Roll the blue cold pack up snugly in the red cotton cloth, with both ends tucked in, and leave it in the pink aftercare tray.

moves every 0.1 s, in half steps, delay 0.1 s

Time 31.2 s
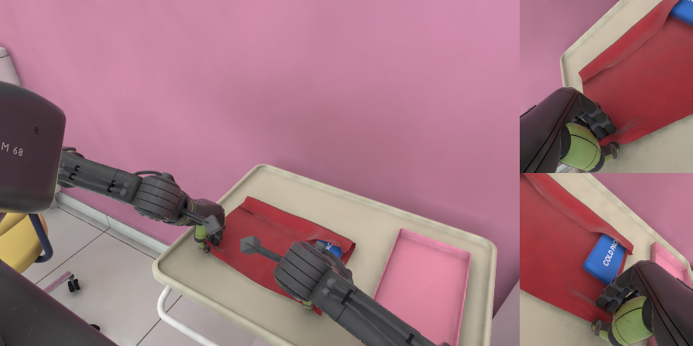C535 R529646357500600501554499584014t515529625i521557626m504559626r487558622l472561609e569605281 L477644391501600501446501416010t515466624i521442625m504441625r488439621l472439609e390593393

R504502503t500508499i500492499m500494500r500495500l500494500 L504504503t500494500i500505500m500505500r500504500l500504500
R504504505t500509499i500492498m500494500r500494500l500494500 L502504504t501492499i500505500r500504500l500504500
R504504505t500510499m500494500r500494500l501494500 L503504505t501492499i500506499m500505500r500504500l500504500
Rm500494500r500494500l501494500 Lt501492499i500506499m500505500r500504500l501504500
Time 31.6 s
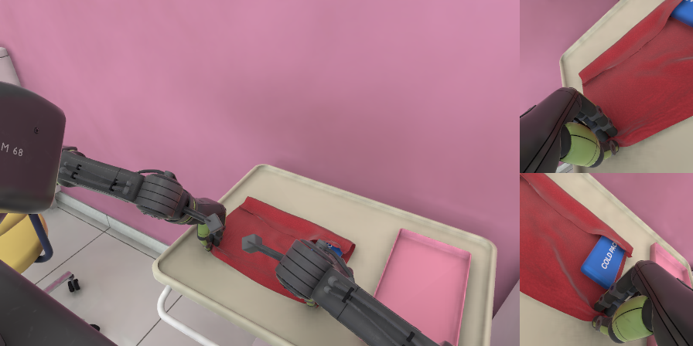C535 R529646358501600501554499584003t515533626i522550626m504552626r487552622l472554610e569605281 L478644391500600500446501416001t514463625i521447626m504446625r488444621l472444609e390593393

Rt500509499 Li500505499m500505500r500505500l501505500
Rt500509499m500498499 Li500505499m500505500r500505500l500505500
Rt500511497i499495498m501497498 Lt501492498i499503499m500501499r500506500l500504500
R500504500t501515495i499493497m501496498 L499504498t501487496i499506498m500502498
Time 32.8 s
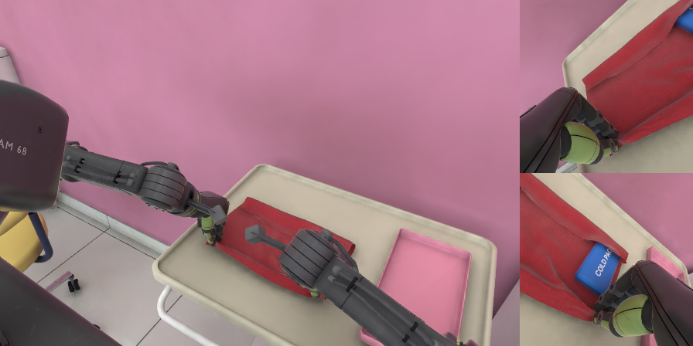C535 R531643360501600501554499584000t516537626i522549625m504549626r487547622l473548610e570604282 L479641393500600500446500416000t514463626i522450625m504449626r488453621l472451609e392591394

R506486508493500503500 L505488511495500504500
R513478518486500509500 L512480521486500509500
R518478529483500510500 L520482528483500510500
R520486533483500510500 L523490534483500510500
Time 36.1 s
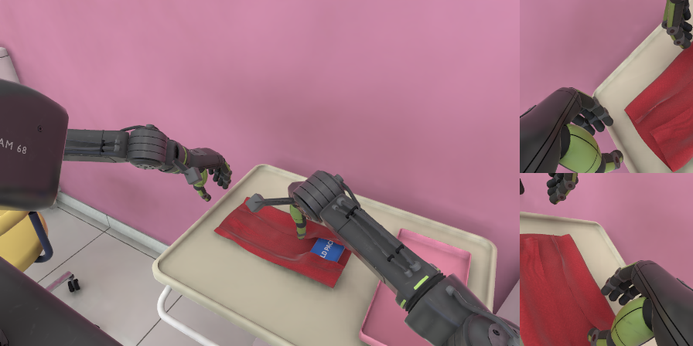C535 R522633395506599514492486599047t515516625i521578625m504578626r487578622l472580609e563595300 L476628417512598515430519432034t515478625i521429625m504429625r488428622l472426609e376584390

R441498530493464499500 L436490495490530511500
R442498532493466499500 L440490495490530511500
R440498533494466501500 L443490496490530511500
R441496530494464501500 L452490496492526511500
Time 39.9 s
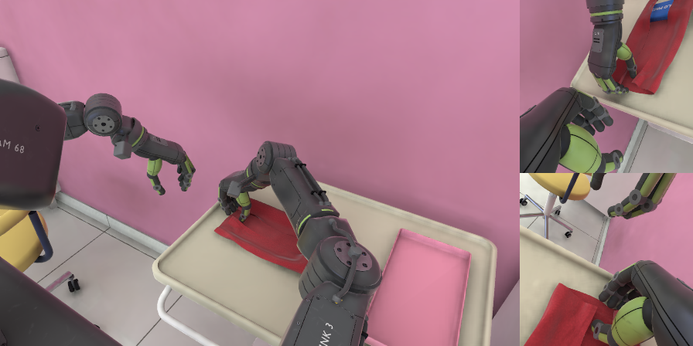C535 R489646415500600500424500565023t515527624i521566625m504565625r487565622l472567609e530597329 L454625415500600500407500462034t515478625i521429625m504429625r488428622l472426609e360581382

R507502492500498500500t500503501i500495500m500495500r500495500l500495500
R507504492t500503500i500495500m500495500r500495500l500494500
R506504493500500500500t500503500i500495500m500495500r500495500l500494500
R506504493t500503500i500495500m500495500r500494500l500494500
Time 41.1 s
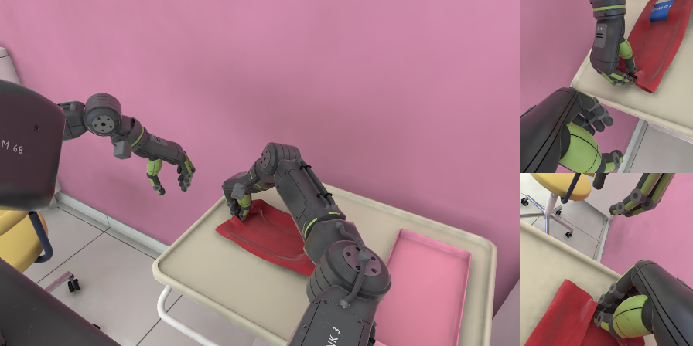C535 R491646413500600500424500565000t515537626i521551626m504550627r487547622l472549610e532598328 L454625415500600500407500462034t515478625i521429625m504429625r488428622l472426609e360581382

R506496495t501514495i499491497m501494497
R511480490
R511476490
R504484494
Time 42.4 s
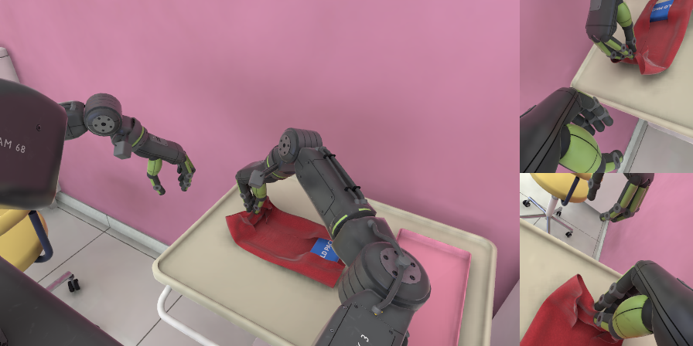C535 R501633407500600500424500565000t515537625i522551626m504549626r487547622l472549610e542593323 L454625415500600500407500462034t515478625i521429625m504429625r488428622l472426609e360581382

R569440458509494514500e556488455
R571444458509494514500
R572446457510494515500
R574456456510492515500
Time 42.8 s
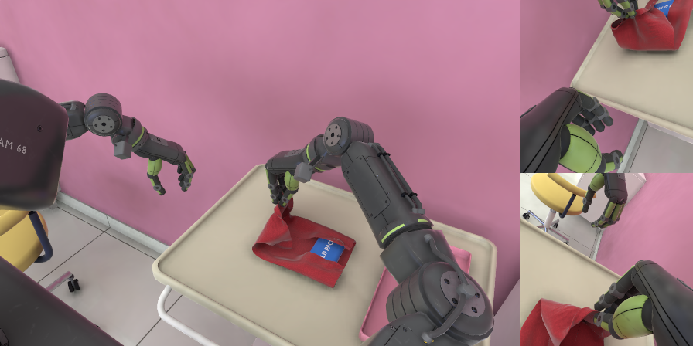C535 R515620399491599506423489562000t515537625i522551626m504549626r487547622l472549610e554591313 L454625415500600500407500462034t515478625i521429625m504429625r488428622l472426609e360581382

R577466452510492515500
R581484451509494514500
R582500448510494513500
R582516448510492511500e527522445
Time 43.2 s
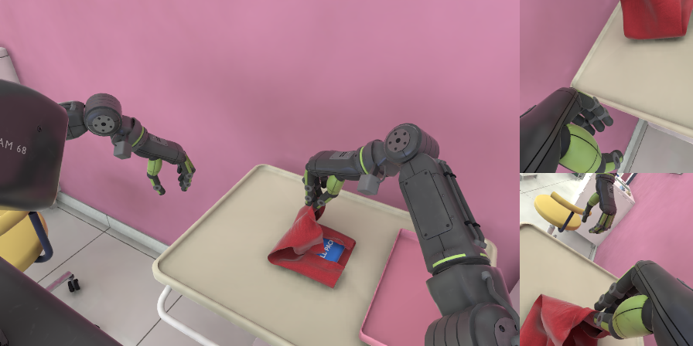C535 R532615389480597513421476557000t515537625i522551626m504549626r487547622l472549610e563594302 L454625415500600500407500462034t515478625i521429625m504429625r488428622l472426609e360581382

R578528450508492512500
R574536451506494508500
R573542452505496506500
R569546454
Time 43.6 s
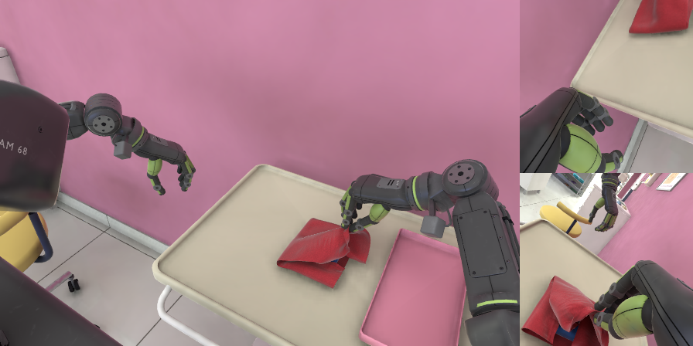C535 R548621379472594518421467551000t515537625i522551626m504548626r487547622l472549610e567599291 L454625415500600500407500462034t515478625i521429625m504429625r488428622l472426609e360581382

R565550456
R558546459
R551538467e504504485
R538530473e503500488
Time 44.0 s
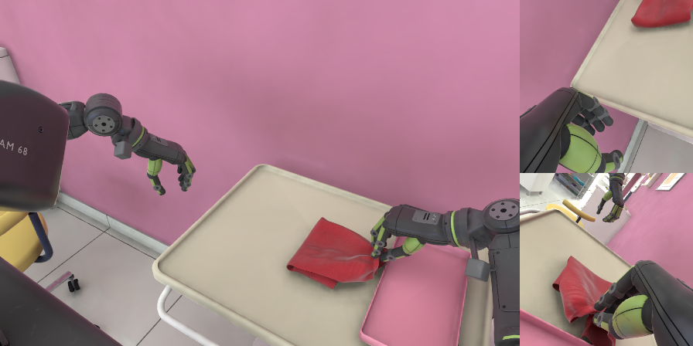C535 R562631370471594519421465551000t515537625i522551626m504548626r487547622l472549610e569604284 L454625415500600500407500462034t515478625i521429625m504429625r488428622l472426609e360581382

R526522481
R513512490
R505502496
hold
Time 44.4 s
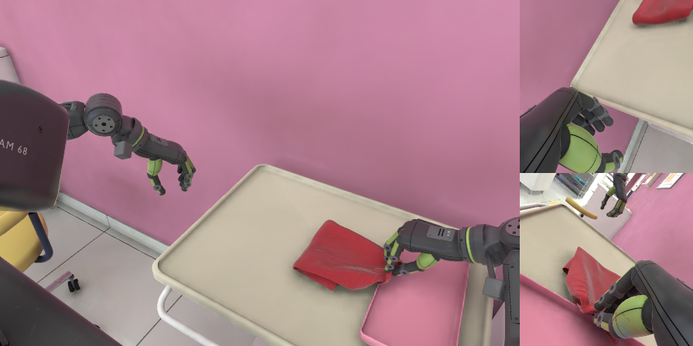C535 R567636367471594519421465551000t515537625i522551626m504548626r487547622l472549610e569604282 L454625415500600500407500462034t515478625i521429625m504429625r488428622l472426609e360581382

hold
R497492499t501513496i499493497m500496498
R496486500499500498500t500500499i500505502m499509502r499511502l496510502
R487474506495500489500t499476501i500530503m499533502r498531504l496532502
R474466515489500481500t500460499i500547500m500544500r500546501l499544497
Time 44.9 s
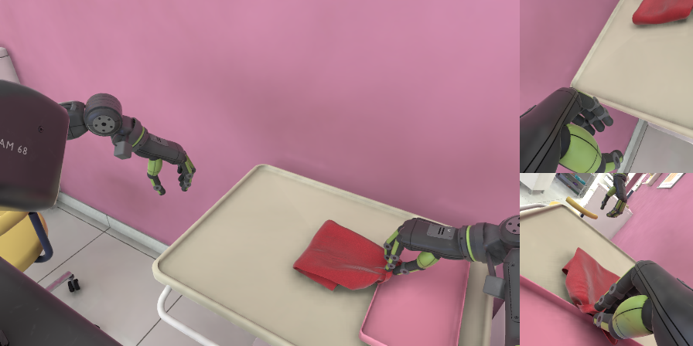C535 R567635367471594518421466551000t515536625i521550626m504550627r487549622l471551610e570603282 L454625415500600500407500462034t515478625i521429625m504429625r488428622l472426609e360581382

R448470531485500478500t500462499m501539497r501539498l503536494
R428484545484500475500i499525497r502522496
R419494549484500475500i500514496m501509498r501509497l503508496
R419500549486500476500i500508497e478476557
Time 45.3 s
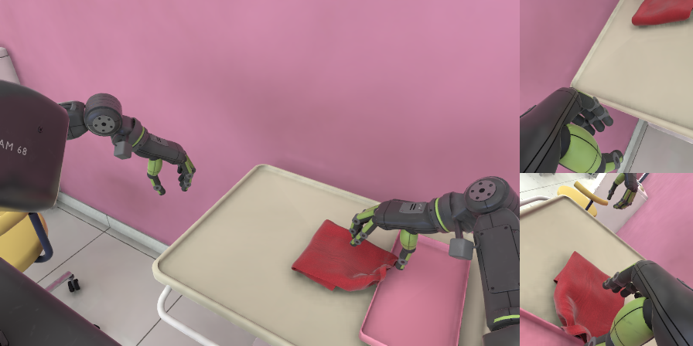C535 R558630373487599508417485553083t515497625i521593628m504596626r487596623l471595607e569599288 L454625415500600500407500462034t515478625i521429625m504429625r488428622l472426609e360581382

R429506542490500485500m500501500
R443512534496500491500i500504498
R458518524
R472516516
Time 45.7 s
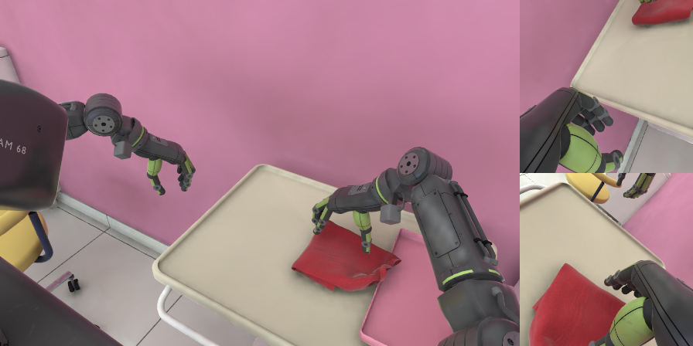C535 R543632382500600500416500554089t515494624i521597627m504599625r487600622l473596606e564596299 L454625415500600500407500462034t515478625i521429625m504429625r488428622l472426609e360581382

R487510506
R496502500
hold
hold
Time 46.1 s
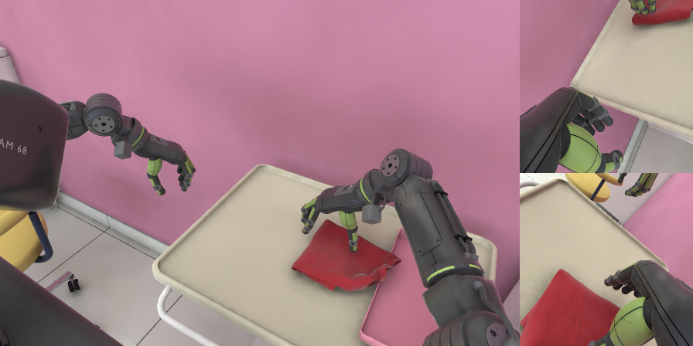C535 R539634385500600500416500554089t515494624i521597627m504599625r487600622l473596606e562597301 L454625415500600500407500462034t515478625i521429625m504429625r488428622l472426609e360581382

hold
hold
hold
R503498496
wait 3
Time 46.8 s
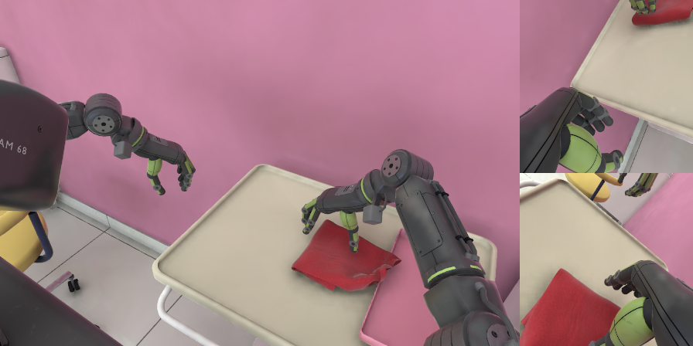C535 R539634385500600500416500554089t515494624i521597627m504599625r487600622l473596606e562597301 L454625415500600500407500462034t515478625i521429625m504429625r488428622l472426609e360581382

R499514498t500505500i500502499m500495500r500495500l499495502
R497530499i500502499
R499538498t500504500m500495500r500495500l500494502
R501536497t500504500m500495500r500495500l500495500
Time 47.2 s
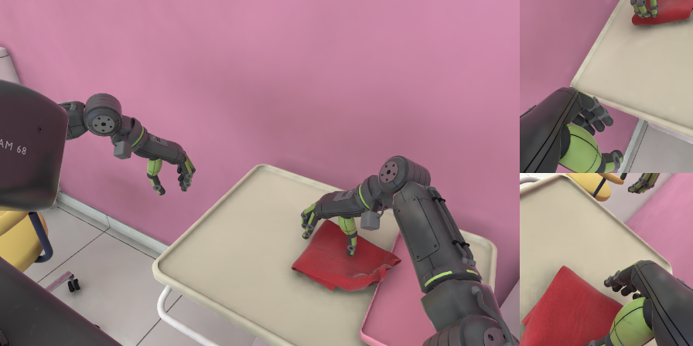C535 R539638385500600500416500554081t515499625i521595627m504595625r487595622l473589609e562599301 L454625415500600500407500462034t515478625i521429625m504429625r488428622l472426609e360581382

R501528497t500504500m500495500r500495500
R499518498t500504500i501509498m500495500r500495500
R499508498t500504500m500495500r500495500l499496500
R501502497t500504500m500495500r500495500l500494500
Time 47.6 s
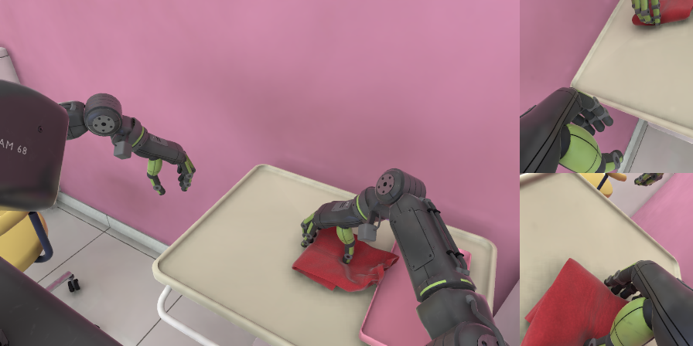C535 R539644385500600500416500554075t515503625i521598627m504589625r487589622l473585609e561602300 L454625415500600500407500462034t515478625i521429625m504429625r488428622l472426609e360581382

R501500497t500504500i500504499m500495500r500495500l500494500
Rt500504500m500495500r500495500l500495500
Rt500504500m500495500r500495500l500494500
Rm500495500r500495500
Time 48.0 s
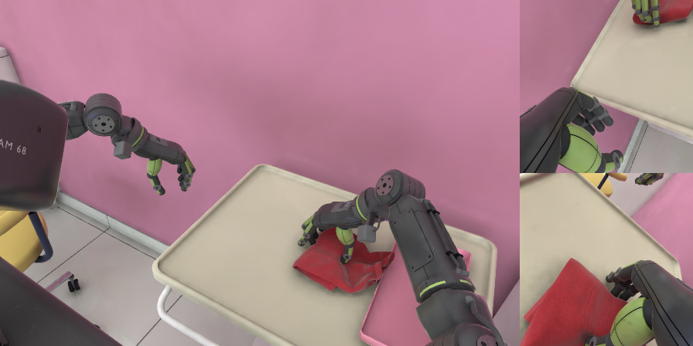C535 R539645385500600500416500554072t515506625i521603625m504583625r487584622l472578609e561602300 L454625415500600500407500462034t515478625i521429625m504429625r488428622l472426609e360581382

Rm500495500r500495500l500494500
Rt499500500m500495500r500495500l500494500
Rt499500500m500495500r500495500
Rm500494500r500495500l501494500
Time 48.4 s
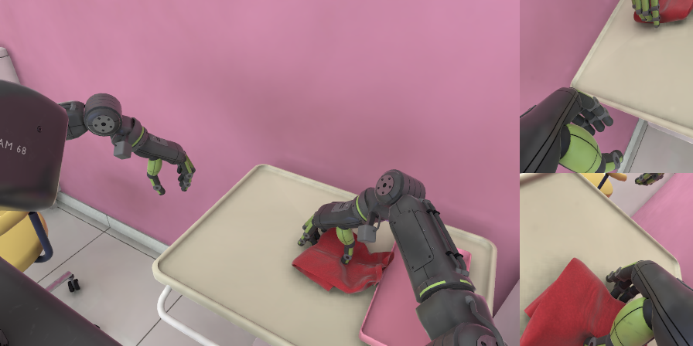C535 R539644385500600500416500554072t516504624i521604625m504579626r487580622l472572609e561602300 L454625415500600500407500462034t515478625i521429625m504429625r488428622l472426609e360581382

Rt499501500m500494500r500495500l501494500
Rm500494499r500495500
Rt499502500m500493499r501495500l500495500
Rt499502500m500493499r501495500l500495500
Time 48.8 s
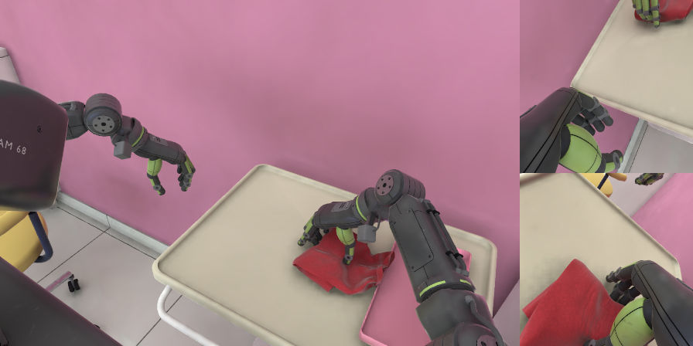C535 R539644385500600500416500554074t516500624i521604625m504575626r487575622l472567609e561602300 L454625415500600500407500462034t515478625i521429625m504429625r488428622l472426609e360581382

Rr500494500l500495500
Rm500497499l501494500
Rt499512501i500496501m500497499r500509500l501520500
Rt499520500i500492502m500495498
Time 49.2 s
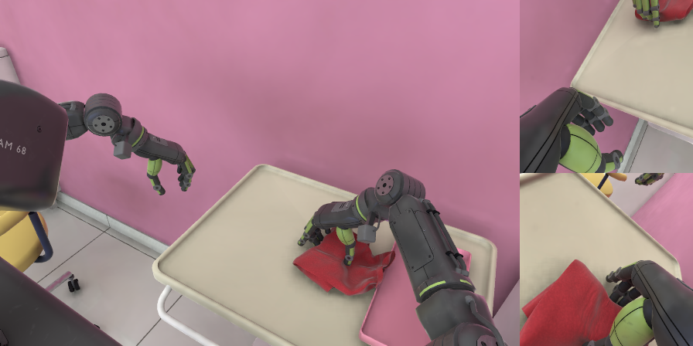C535 R539644385500600500416500554074t517498624i521604625m504573626r487572622l472564610e561602300 L454625415500600500407500462034t515478625i521429625m504429625r488428622l472426609e360581382

Rt499526500i499489503m501493498
Rt499524499l500504499
Rt499523499i500495501m501488497
hold
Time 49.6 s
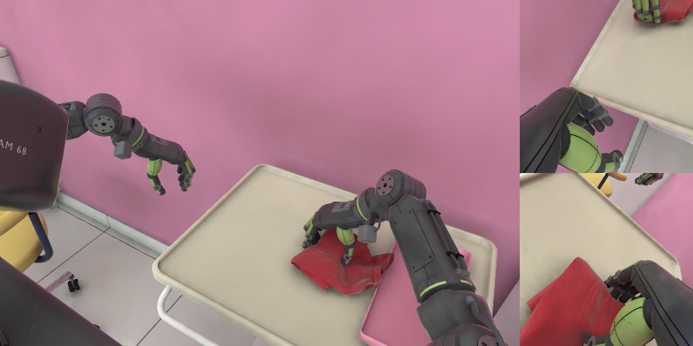C535 R539644385500600500416500554065t517505625i520592628m504579627r487582622l472584610e562602300 L454625415500600500407500462034t515478625i521429625m504429625r488428622l472426609e360581382

Ri500499500r500499500
Rt498500500i500506498m500497499r500495500l500496500
hold
Ri500504498r500495500l500496500
Rt498500500i500500499m500498499r500494500l500496500
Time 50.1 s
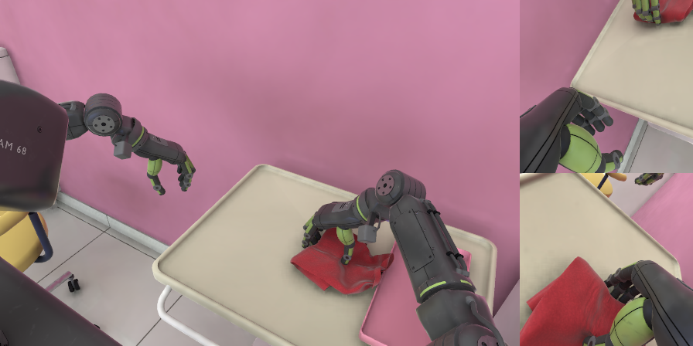C535 R539644385500600500416500554067t517504625i521595627m504579626r487578622l472580609e561602300 L454625415500600500407500462034t515478625i521429625m504429625r488428622l472426609e360581382

Ri500498499r500494500l500496500
Ri500497500r500494499l500496500
Rt499500500i500496500r500493499l500496500
Ri500495500l500496500
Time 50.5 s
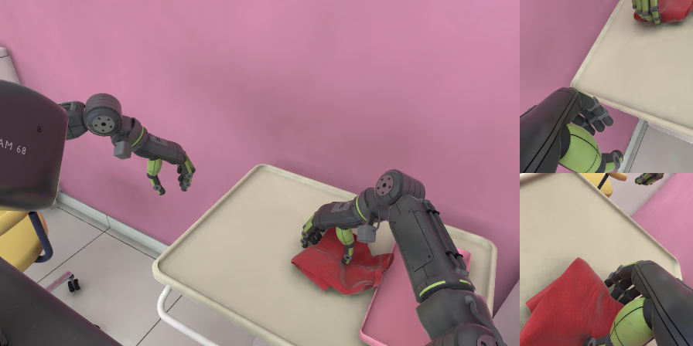C535 R539645385500600500416500554068t516502625i521594625m503578625r487574622l472575609e561602300 L454625415500600500407500462034t515478625i521429625m504429625r488428622l472426609e360581382

Rl500495500
Rt499501500i500496500r501494500l500495500
Ri500489500r501494500l500495500
Ri500488500r501493499
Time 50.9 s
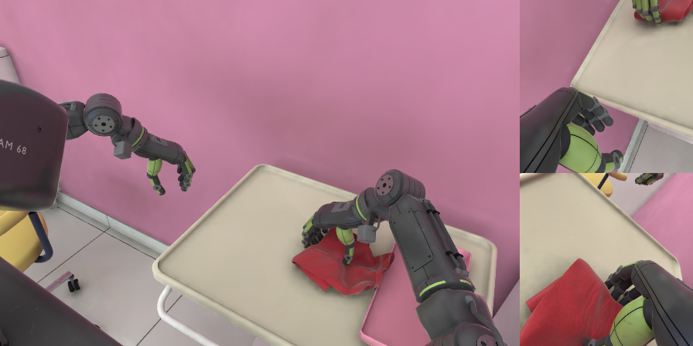C535 R539645385500600500416500554068t516500624i521589625m504577625r487572622l472570610e561602300 L454625415500600500407500462034t515478625i521429625m504429625r488428622l472426609e360581382

R503498496i500489500
Ri500488500r500497499
Rt498503500i500488500
Rt498505501i500493500r500502499l501506500
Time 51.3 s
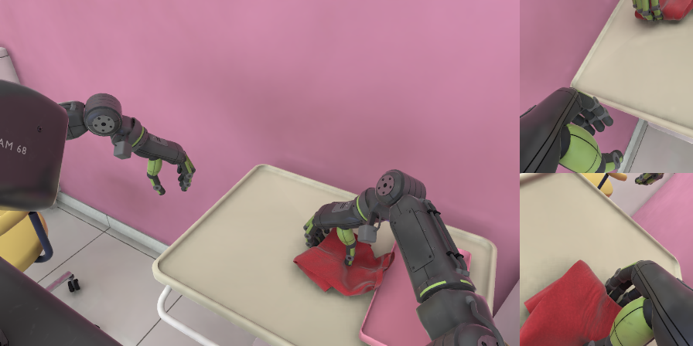C535 R539644385500600500416500554064t517498624i521576626m504577625r487569622l472567610e562602300 L454625415500600500407500462034t515478625i521429625m504429625r488428622l472426609e360581382

Rt499514501i500495499m501497500r500501499l501505500
Rt500523500i500491497m501494499r500500499
Rt501528500i500488497m500493499r500497499
Rt501527499r501497499
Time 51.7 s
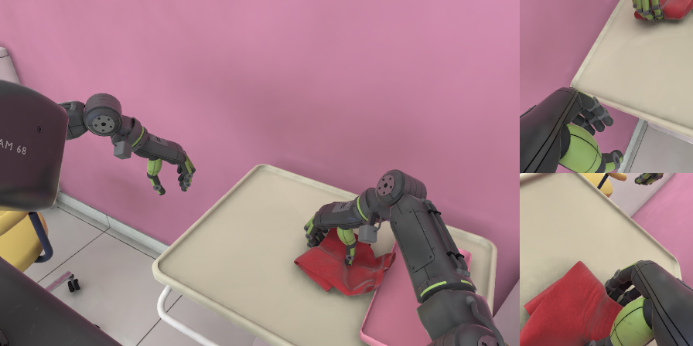C535 R539644384500600500416500554061t515499624i521576626m504575625r487571622l473572610e562602300 L454625415500600500407500462034t515478625i521429625m504429625r488428622l472426609e360581382

Ri500486497r501497500
R499494498
R503468496500496500500
R509442491500492500500e504470505
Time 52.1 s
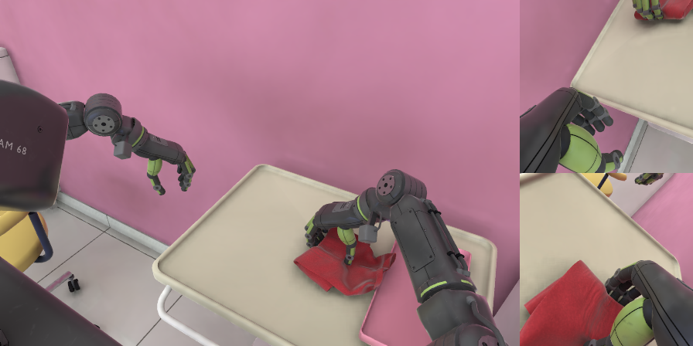C535 R539644384500600500416500554060t515500624i521577626m504575625r488572622l473572610e562602300 L454625415500600500407500462034t515478625i521429625m504429625r488428622l472426609e360581382

R520428486500490500500e508458503
R533436480500488500500r500496499
R549458472500486500500
R562482466500484500500
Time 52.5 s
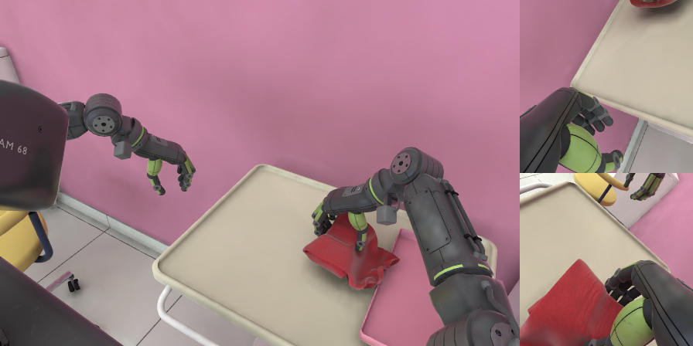C535 R543632382500600500412500547060t516501624i521577626m504575625r488572622l473572610e563595300 L454625415500600500407500462034t515478625i521429625m504429625r488428622l472426609e360581382

R567500464500486500500
R568508461500488500500
R565514460
R565520460
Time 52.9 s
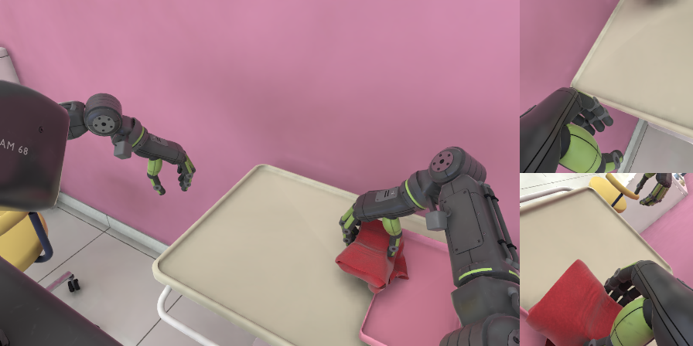C535 R557631375500600501408500538060t516501624i521577626m504575625r488572622l473572610e565594298 L454625415500600500407500462034t515478625i521429625m504429625r488428622l472426609e360581382

R562524462
R558528464
R551532467e506502488
R542532471
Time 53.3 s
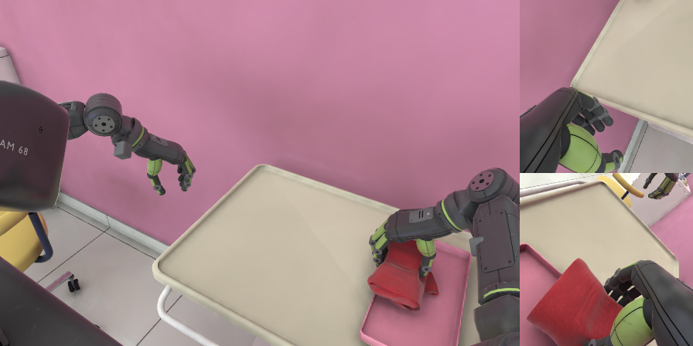C535 R571636367500600501407500537060t516501624i521577626m504575625r488572622l473572610e567595293 L454625415500600500407500462034t515478625i521429625m504429625r488428622l472426609e360581382

R530524479
R520518486
R510508493
hold
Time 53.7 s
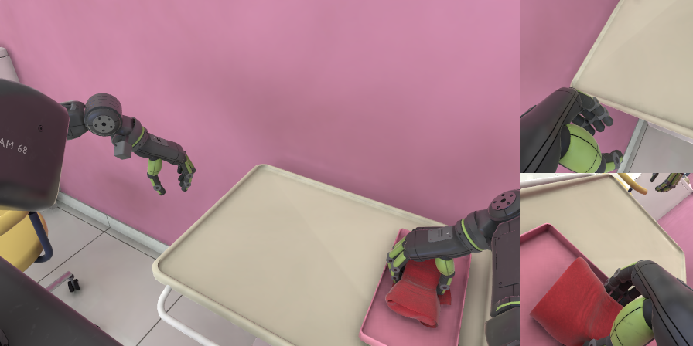C535 R578642363500600501407500537060t516501624i521577625m504575625r488572622l473572610e568596292 L454625415500600500407500462034t515478625i521429625m504429625r488428622l472426609e360581382

hold
hold
R505502496r500497499
R510498493t500519500i500494499m500501499r500503500l499506501
